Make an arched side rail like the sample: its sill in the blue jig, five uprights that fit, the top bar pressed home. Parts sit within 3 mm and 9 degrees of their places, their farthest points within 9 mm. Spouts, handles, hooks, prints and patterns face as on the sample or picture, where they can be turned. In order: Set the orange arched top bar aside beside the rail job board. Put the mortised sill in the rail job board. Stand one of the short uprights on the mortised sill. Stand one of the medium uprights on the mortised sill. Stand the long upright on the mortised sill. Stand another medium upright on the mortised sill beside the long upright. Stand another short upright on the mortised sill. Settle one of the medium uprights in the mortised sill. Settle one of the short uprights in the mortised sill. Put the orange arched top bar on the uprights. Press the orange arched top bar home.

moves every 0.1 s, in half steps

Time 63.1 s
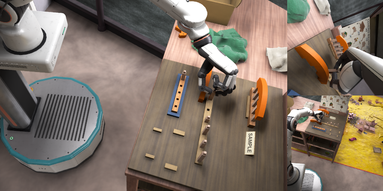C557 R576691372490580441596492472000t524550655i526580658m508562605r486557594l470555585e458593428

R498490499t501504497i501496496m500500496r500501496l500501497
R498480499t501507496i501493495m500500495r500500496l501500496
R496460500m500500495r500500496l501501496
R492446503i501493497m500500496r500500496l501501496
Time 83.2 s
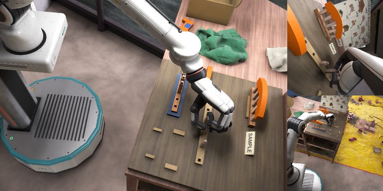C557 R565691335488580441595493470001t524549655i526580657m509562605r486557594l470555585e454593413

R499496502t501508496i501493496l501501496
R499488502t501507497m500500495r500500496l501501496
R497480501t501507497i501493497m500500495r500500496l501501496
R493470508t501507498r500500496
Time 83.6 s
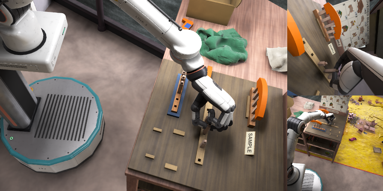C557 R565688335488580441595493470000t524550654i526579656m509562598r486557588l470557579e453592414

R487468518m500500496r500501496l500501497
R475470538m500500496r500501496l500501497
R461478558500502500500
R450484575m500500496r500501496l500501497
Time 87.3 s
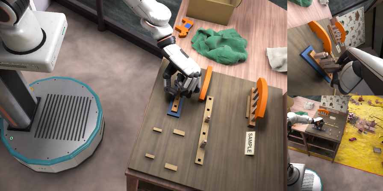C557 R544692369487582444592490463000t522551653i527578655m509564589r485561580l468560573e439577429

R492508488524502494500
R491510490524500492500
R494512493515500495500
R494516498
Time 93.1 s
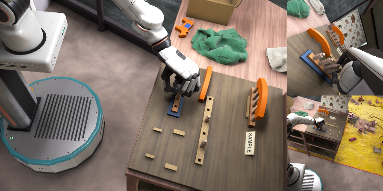C557 R544691370498588453594486468000t525550654i526579656m509563590r486560580l469559572e434574427

R498500499496500500500
hold
R498498499
R498500499t501508497i501492496
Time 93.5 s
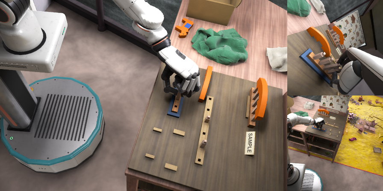C557 R544691370497587451594485469000t525550654i526579656m509564589r485560580l469559572e434574427

R496504499502504501500t502513494i503487493m500500501r500501500l500500501
R497510497502506501500t502514494
R497514497501504503500t502514494i503486493r500501499
R495520496m500500499l501500500
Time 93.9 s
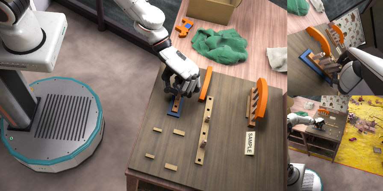C557 R544692369496588452593486466000t524551653i528579656m509564589r486561580l468559573e435574427

R495526496
R495530496499500502500
R494534498
R494536498
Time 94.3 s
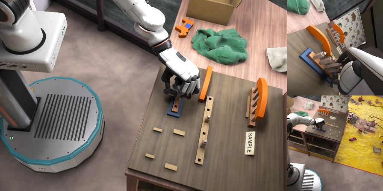C557 R544693369496588452593486466000t523550654i528578656m509565586r486561580l469559572e436575427

hold
hold
hold
R495520496500500504500t503513495i501490494
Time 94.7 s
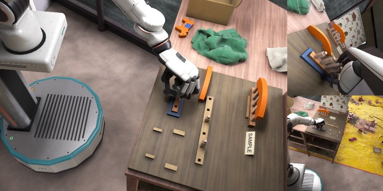C557 R544694369496588452593486466000t523550654i528578656m509565586r486561580l469559572e437575427

R496512499503500508500t502511496i500491495
R498506499t502509497i500492496
R500502500502500505500t502508497i500493496
Rt502508497
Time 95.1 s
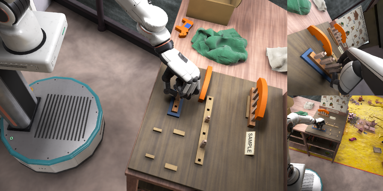C557 R544694369492589455594491466000t523550654i526578656m509564587r486561580l469559572e437575426

Ri501494497
Rt502507497
hold
Rt502507498
R498498499504500501500
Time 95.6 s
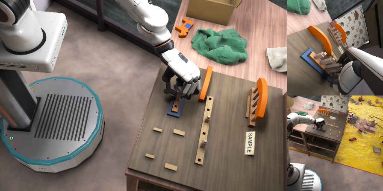C557 R544694369492589455594491466000t523550654i526578656m509564587r486561580l469559572e437575426

R498492499506500502500t501505498i501496498
R498488499504500501500t500502499i500498499m500501500
R497486501t500500499i500500499m500500499
R497484501t500499500i500501500
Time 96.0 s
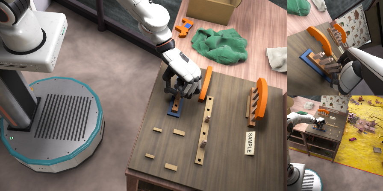C557 R544692369491590457594493466001t523549655i526579657m509565588r486561580l469559572e436575426

R498484499t500498500i500502500
R498480499t500497500i500502500
R498476499t500494500i499507499m500499503r500499502l500499502
R501468498t501493500i499510500m500498509r500500505l500500504
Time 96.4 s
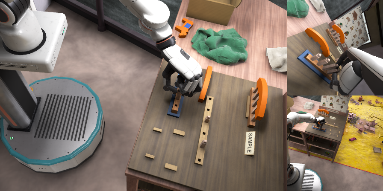C557 R544689369491590457594493466005t523546655i526582657m509564587r486561580l469559572e434573427

R503464493t501497500i499508500m500498512r500498505l500499505
R508472473m499499512r500495506l501497508
R517486451m499500509r500497506
R528500427498498499500r500498505l501499503
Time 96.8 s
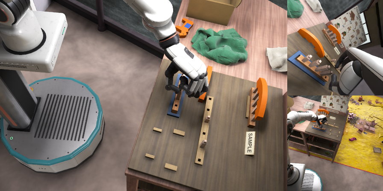C557 R546683364491590457594493466012t524542655i525591656m509561602r486556588l469556581e434574425

R534508410m500500503l501500503
R535512402496498499500r500500503
R537512398r500500503
R538514401496498499500
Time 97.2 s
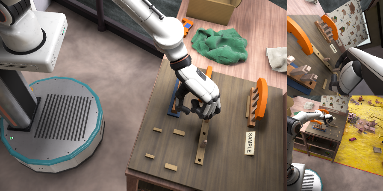C557 R554685343491589455594493467012t524542655i525591657m509561605r486556592l469556584e442582416

R536514405494498498500r500501502
R530514422
R521512439497498497500
R512510464497498497500
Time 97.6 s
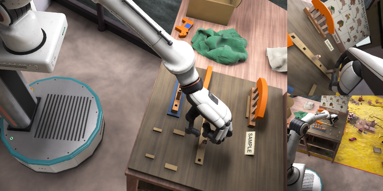C557 R561689326491588454594493468012t524542655i525591657m509561605r486557594l470556584e449591407

R506508483
R501504498
hold
R497498501
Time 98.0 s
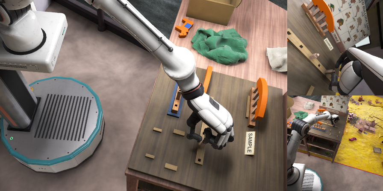C557 R562690324492588453595492469012t524542655i525591657m509561605r486557594l470556584e450593406

hold
R499500502
R499508502
R497518501t500503500i500497500
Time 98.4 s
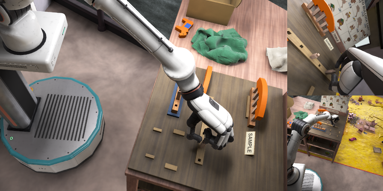C557 R562692324492588453595492469012t524542655i525591657m509561605r486557594l470556584e450593406

R497522501498498499500t500505500i500495500
R497520501
R497512501t500503500i500495500
Rt500502500i500495500
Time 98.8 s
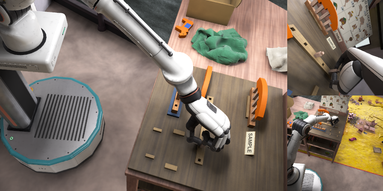C557 R562696324493588452595491470005t524547655i525586657m509561605r486557594l470556584e451595405

R500498500t500502500i500495500
R499500502t500503500i501494500
R497504501t500503500i501494500
R497506501t500504500i501494500
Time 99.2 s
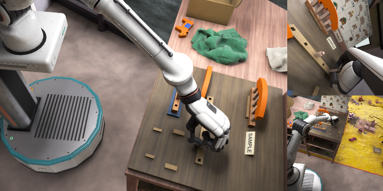C557 R562696324493588452595491470000t524549655i526580658m509561605r486557594l470556584e452595405

R497508501t501501499i500498498r500500499
R497512501t501504497i500496496m500501498r500500497l501500498
Rt501507496i501494495m500500496r500500496l501500496
Rt501507497i501494497m500500496r500500496
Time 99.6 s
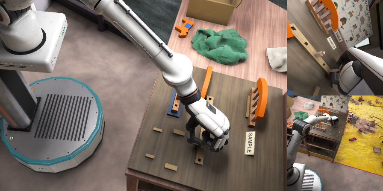C557 R562697324493588452595491470000t524550654i526579656m509562600r486557591l470556581e452595405

R497508501499500502500t501507498i501494498m500500496r500500496l501501496
Rm500500496r500500496l501501497
Rm500500496r500501496l501501497
R497502501i501494497m500500496r500501496l500501497
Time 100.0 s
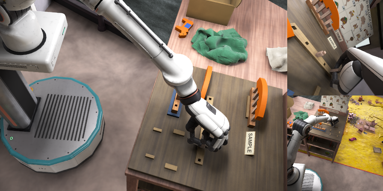C557 R562698324493587452595491470000t524550654i526579657m509562595r486557586l470557577e452596405

R497492501m500500496r500501496l500501497
R497480503m500501496r499501496l500501497
R494470510
R488466521m500502498r499501497l500501498
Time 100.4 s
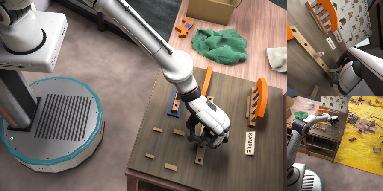C557 R561694325493587452595491470000t524550654i526579657m509563590r486558582l470559574e451594406

R477470545
R464478567m500501499r500502498
R453484585500502500500
R448488591
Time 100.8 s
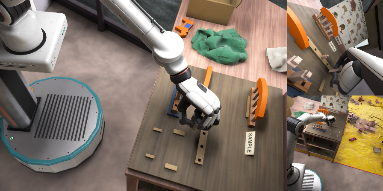C557 R553689340493587452595490469000t524550654i526579657m509564589r486560580l469559573e444584413

R446492597500502500500
R450496592502502501500
R456502577502504501500
R465510559
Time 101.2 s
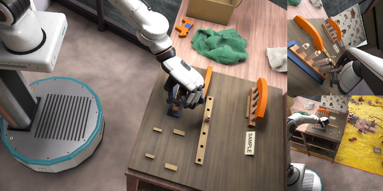C557 R545689356494587452594489469000t524550654i526579657m509564589r486560580l469559573e436575422

R478516536
R489516517
R494510504
hold
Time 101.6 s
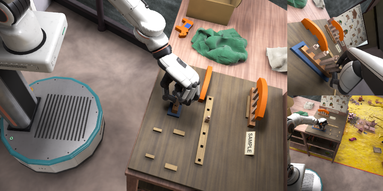C557 R542691361493588452594490468000t524550654i526579656m509564589r486560580l469559573e435574424

hold
R496498500501502498500
R496494500500502496500t502507497r499502499l500500499
R496494499
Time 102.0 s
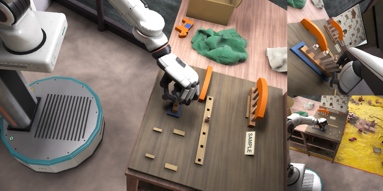C557 R542691362494588452594488467000t524550654i526579656m509564589r486561579l469559572e434574424

R496498499
R496504499
R496506500
R497502503
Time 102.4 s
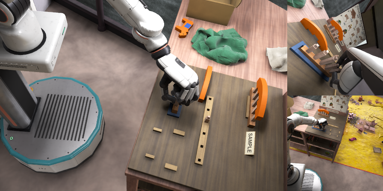C557 R542692361494588452594488467000t524550654i526579656m509564589r485561579l469559572e434574424

R498502506
R500502506
R498500506
hold
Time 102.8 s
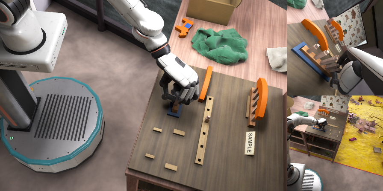C557 R542692362494588452594488467000t524550654i526579656m509564589r485561579l469559572e434574424

hold
R499500502
hold
hold
